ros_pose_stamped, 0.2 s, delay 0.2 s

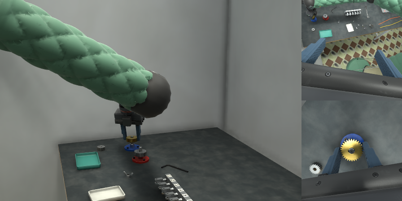R 904 -308 52, 26 2 -97, 12 -99 1, 47. L 451 9 638, 11 -67 -73, -98 -20 4, 110. Camera -383 -874 530, 91 34 -23, 35 -94 -1
right_pose: {position: {x: 0.9036, y: -0.3082, z: 0.0521}, orientation: {x: -0.990, y: -0.060, z: -0.129, w: 0.003}}
right_gripper: {position: 0.0474}
left_pose: {position: {x: 0.4511, y: 0.0088, z: 0.6379}, orientation: {x: 0.726, y: -0.582, z: 0.272, w: 0.246}}
left_gripper: {position: 0.1100}

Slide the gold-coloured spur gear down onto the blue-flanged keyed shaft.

right_pose: {position: {x: 0.9038, y: -0.3080, z: 0.0423}, orientation: {x: -0.990, y: -0.061, z: -0.130, w: 0.003}}
right_gripper: {position: 0.0335}
left_pose: {position: {x: 0.4513, y: 0.0089, z: 0.6379}, orientation: {x: 0.726, y: -0.582, z: 0.272, w: 0.246}}
